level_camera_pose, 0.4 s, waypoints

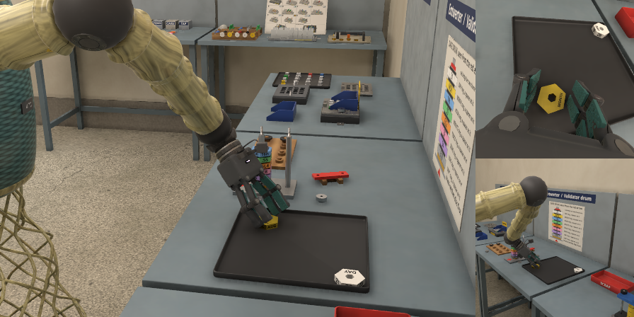R 67 554 1112, 55 74 -39, -58 0 -81, 61. Base. Camera 591, 0 36 93, 100 1 0
R517639528555574461442500419061 B500500500

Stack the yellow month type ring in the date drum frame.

R517639528555574462443500418061
